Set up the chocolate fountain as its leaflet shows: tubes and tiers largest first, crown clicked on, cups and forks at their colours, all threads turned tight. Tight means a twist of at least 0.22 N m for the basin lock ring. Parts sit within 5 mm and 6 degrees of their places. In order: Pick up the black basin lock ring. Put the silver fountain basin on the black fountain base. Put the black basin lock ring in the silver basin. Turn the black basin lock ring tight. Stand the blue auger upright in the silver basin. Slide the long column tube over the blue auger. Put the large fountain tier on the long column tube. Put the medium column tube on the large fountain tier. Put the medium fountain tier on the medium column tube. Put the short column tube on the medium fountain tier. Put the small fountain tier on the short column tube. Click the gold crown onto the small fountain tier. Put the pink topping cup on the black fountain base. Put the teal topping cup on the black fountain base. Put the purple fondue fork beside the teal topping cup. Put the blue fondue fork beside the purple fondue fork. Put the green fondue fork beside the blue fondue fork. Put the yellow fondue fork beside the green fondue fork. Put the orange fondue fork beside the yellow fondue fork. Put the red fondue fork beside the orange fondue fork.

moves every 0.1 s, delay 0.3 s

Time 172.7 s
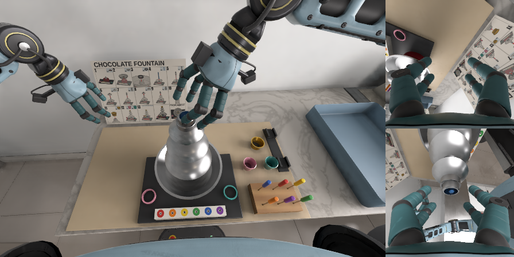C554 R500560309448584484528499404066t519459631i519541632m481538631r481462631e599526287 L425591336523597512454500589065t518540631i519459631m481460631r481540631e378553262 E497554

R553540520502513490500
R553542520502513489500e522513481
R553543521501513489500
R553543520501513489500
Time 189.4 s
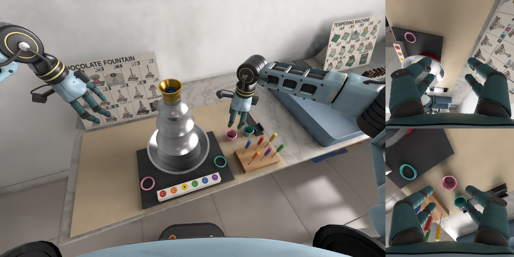C554 R543625350500600500522500598054t518464631i519534631m481535631r481465631e595555295 L425591336523597512454500589065t518540631i519459631m481460631r481540631e378553262 E497554

R502523497
Rm500503500
Ri500501500
hold
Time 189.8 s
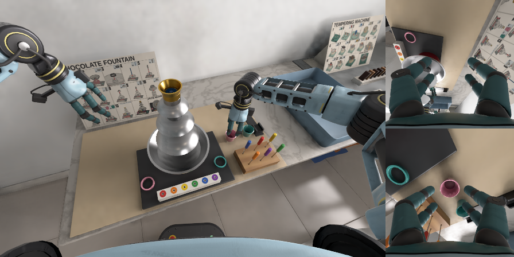C554 R544637349500600500523500597055t518464631i519535631m481535631r481465631e594560295 L425591336523597512454500589065t518540631i519459631m481460631r481540631e378553262 E497554

hold
R501507499
R502514499
R503520499500500499500
R502522499
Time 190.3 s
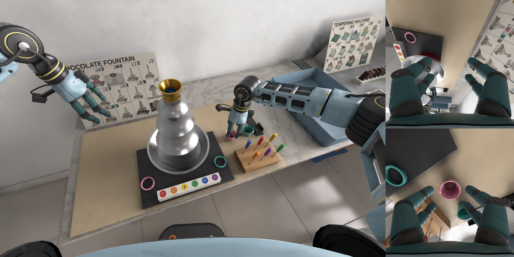C554 R544638349500600500523500597056t518464631i519536631m481536631r481464631e594561295 L425591336523597512454500589065t518540631i519459631m481460631r481540631e378553262 E497554

R502522499
R501520499
R501514499
hold
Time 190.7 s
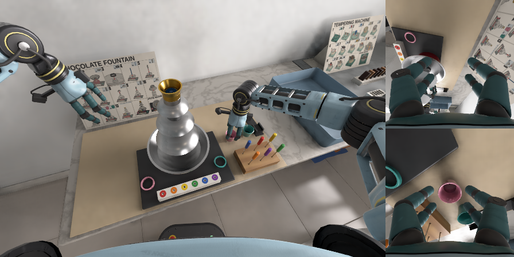C554 R545645349501600499523500597056t518464631i519536631m481536631r481464631e592564296 L425591336523597512454500589065t518540631i519459631m481460631r481540631e378553262 E497554

hold
hold
hold
Rt500512500i500488500m500488500r500512500
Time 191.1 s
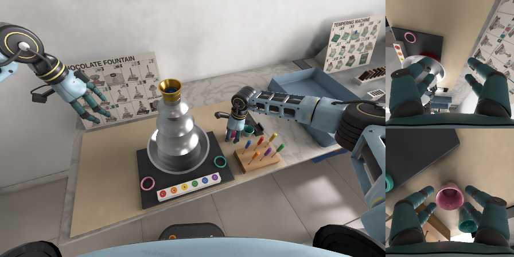C554 R545650349501600500523500597056t518464631i519536631m481536631r481464631e592565296 L425591336523597512454500589065t518540631i519459631m481460631r481540631e378553262 E497554

hold
Rt500512500i500488500m500488500r500512500
Rt500502500i500497500m500497500r500503500
Rt500503499i500494498m500495498r500505498
Rt500506498i500489497m500491497r500508497
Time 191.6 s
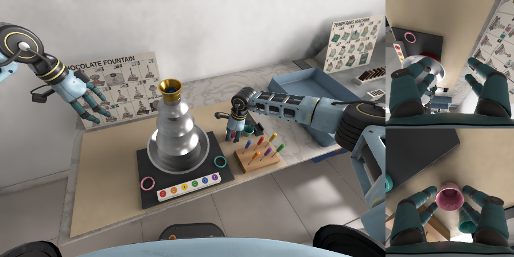C554 R545650349501600500523500597037t518474631i519527631m481527631r481473631e592565296 L425591336523597512454500589065t518540631i519459631m481460631r481540631e378553262 E497554

R501494499
R500485499m500493498
R500476499r500506499
R498470498500499500500m500494499
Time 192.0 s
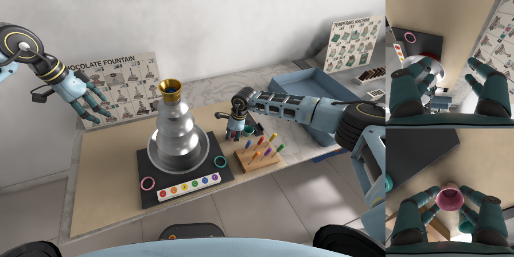C554 R545650349501600500523500597034t518475631i519525631m481523630r481477630e592565296 L425591336523597512454500589065t518540631i519459631m481460631r481540631e378553262 E497554

R496463496500497500500
R493455494500495500500t500507498i500489497m500492498r500508498
R490445492500493500500t500508498i500487496m500490497r500510497
R488438491500491500500t500509498i500485496m500489497r500511497e503473501
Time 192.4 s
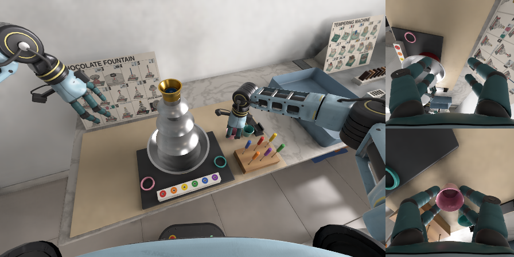C554 R545642349500600500523500597034t518475631i519525631m481523630r481477630e594561295 L425591336523597512454500589065t518540631i519459631m481460631r481540631e378553262 E497554

R486433488499490500500
R485432486499489500500
R483433480499489500500
R481437472499488500500
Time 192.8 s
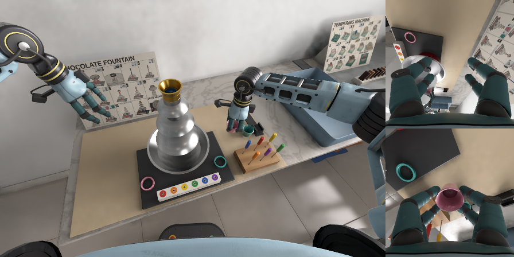C554 R541624347500600501515499599033t519476630i519525631m481522630r481478630e596553295 L425591336523597512454500589065t518540631i519459631m481460631r481540631e378553262 E497554

R478444462499488500500
R476453452499488500500
R475465444499488499500
R474475438499488499500e499486499
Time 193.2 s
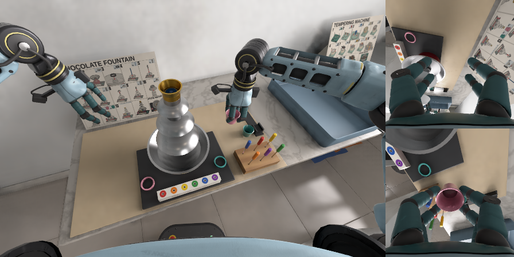C554 R535603340500600501502499600033t519476630i519525631m481522630r481478630e597545294 L425591336523597512454500589065t518540631i519459631m481460631r481540631e378553262 E497554

R472483435499489500500e495486501
R470489435499489500500e489488505
R464492438499489500500
R456492444499488500500
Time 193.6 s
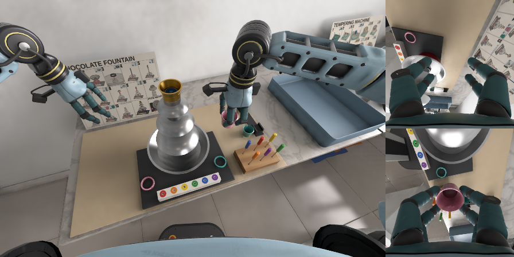C554 R527591322501600501488499599033t519476630i519525631m481522630r481478630e597540293 L425591336523597512454500589065t518540631i519459631m481460631r481540631e378553262 E497554

R447492454499488500500
R439493465499487500500
R433493477499488501500
R430493488499488501500
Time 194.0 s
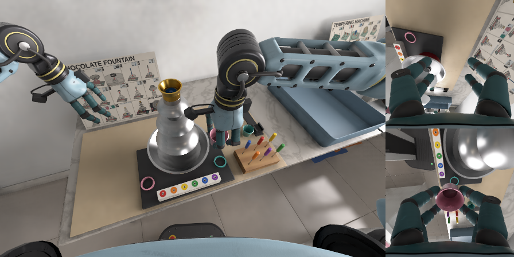C554 R514588303501600502475499597033t519476630i519525631m481522630r481478630e587536298 L425591336523597512454500589065t518540631i519459631m481460631r481540631e378553263 E497554

R429496495499488501500
R429502500500488501500e430499503
R432513502500488502500e434506499
R436526502500487502500e438511495
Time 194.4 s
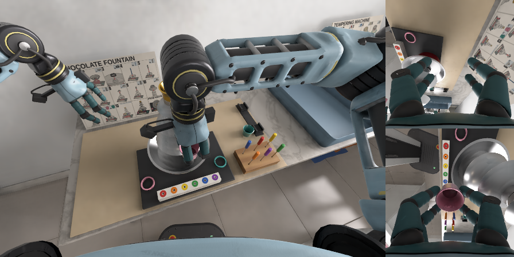C554 R492586297502600501462500593033t519476630i519525631m481522630r481478630e564534304 L425591336523597512454500589065t518540631i519459631m481460631r481540631e378553263 E497554

R446540501500486502500e446519494
R457552499501487502500e456525494
R469561497501487502500e467530495
R479567495501488502500e476534496
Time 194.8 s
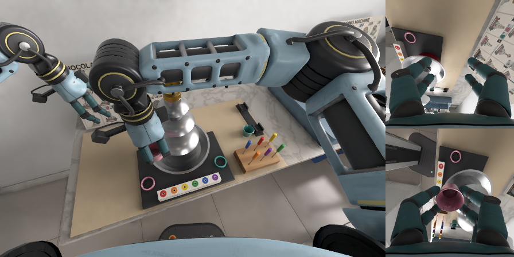C554 R470591298502600500450501586033t519476630i519525631m481522630r481478630e544537303 L425591336523597512454500589065t518540631i519459631m481460631r481540631e379553263 E497554

R486569494501489502500
R491570494501490501500
R493566494501491501500
R494559495501491501500
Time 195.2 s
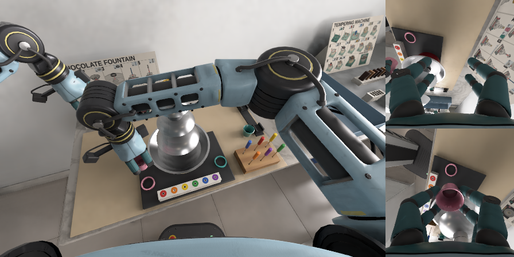C554 R460611297502600500438501578033t519476630i519525631m481522630r481478630e534547302 L426591336523597512454500589065t518540631i519459631m481460631r481540631e379553263 E497554

R495549495501493501500
R497539496500495501500
R499527497
R500515498
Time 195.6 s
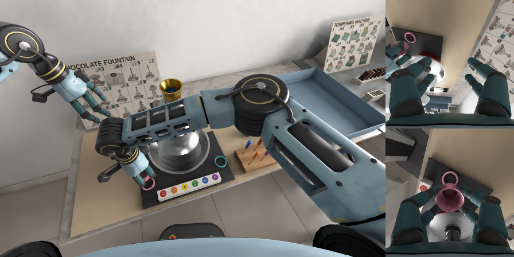C554 R457632296501600501430501571033t519476630i519525631m481522630r481478630e529557300 L426591336523597512454500589065t518540631i519459631m481460631r481540631e379553263 E497554

hold
Rt500507498i501488496m501493498r501508498
Rt500505498i501490497m501495499r501505499
hold
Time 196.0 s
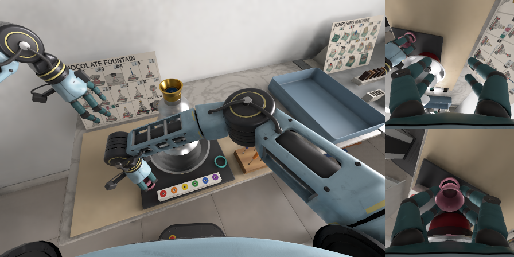C554 R456641295501600500428501569033t519476630i519525631m481522630r481478630e528561298 L426591336523597512454500589065t518540631i519459631m481460631r481540631e379553263 E497554

Rm501495499
Rm501495499
hold
R502500500
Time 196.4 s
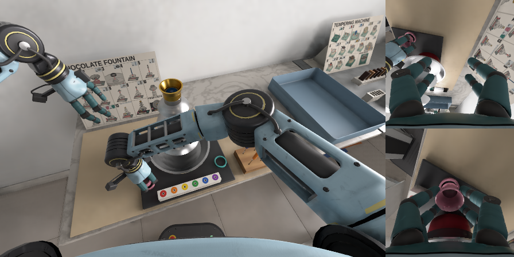C554 R456641295501600500428500569033t519475630i519525630m481523630r481478630e528561299 L426591336523597512454500589065t518540631i519459631m481460631r481540631e379553263 E497554

hold
hold
hold
hold
R501501498
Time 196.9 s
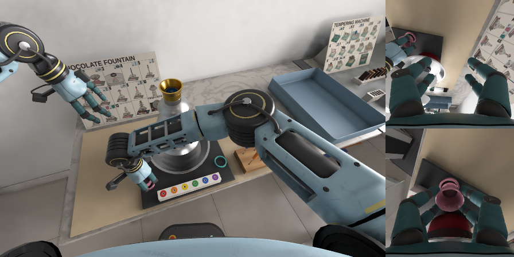C554 R456641296501600500428500569033t519475630i519525630m481523630r481478630e528561299 L426591336523597512454500589065t518540631i519459631m481460631r481540631e379553263 E497554

R502504498501500500500
R502506498
R502507499
R501506499
R501506499
R501506499
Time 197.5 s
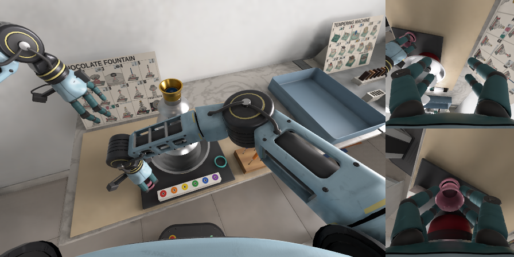C554 R456643295501600501428500569033t519475630i519525630m481523630r481478630e528562298 L426591336523597512454500589065t518540631i519459631m481460631r481540631e379553263 E497554

R501507499
R501507499
R502507499
hold
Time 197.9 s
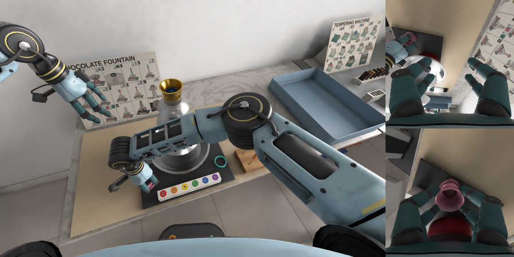C554 R456645295501600501428500569033t519475630i519525630m481523630r481478630e528563298 L426591336523597512454500589065t518540631i519459631m481460631r481540631e379553263 E497554

hold
R501499499i501489497m501493498r501507498
Rt499507499i501488497m501492498r501508498
Ri501488497m501492498r501508498
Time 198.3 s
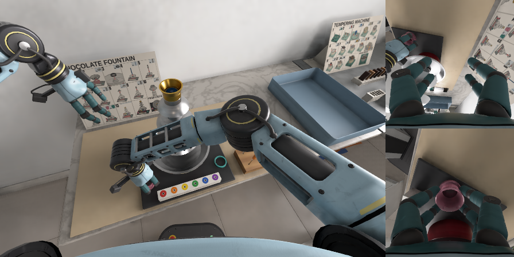C554 R457647295501600501428500569033t519475630i519525630m481523630r481478630e527564298 L426591336523597512454500589065t518540631i519459631m481460631r481540631e379553263 E497554

Ri501488497m501492498r501508498
Ri501488497m501492498r501508498
hold
Rt500506499i501489497m501493498r501507498
Rt500503499i500495499m500497499r500503499
R501499499t500499500i500501500m500501500r500499500
Rt500497500i500503500m500503500r500497500
R501498499t500496500i500504500m500504500r500496500
